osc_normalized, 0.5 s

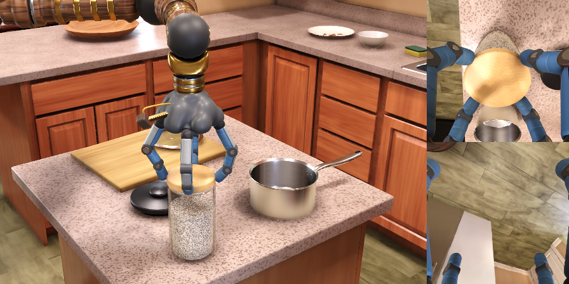R 563 -370 367, 9 5 -99, 77 -64 4, 195, tips 0 -110 179, 109 0 179, 0 109 179, -109 0 179. L 756 178 188, 0 0 -100, -88 -48 1, 92, tips 0 55 178, 56 0 178, 0 -57 178, -55 0 178. Camera 1319 -663 708, -47 78 -41, 86 52 0

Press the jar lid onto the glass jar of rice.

[0.000, 0.000, 0.000, 0.000, 0.000, 0.000, -1.00, 0.000, 0.000, 0.000, 0.000, 0.000, 0.000, 0.000, 0.000, 0.000, 0.000, 0.000, 0.000, -0.002, -0.002, -0.052, 0.000, 0.000, 0.000, 0.22, 0.000, 0.000, 0.000, 0.000, 0.000, 0.000, 0.000, 0.000, 0.000, 0.000, 0.000, 0.000]
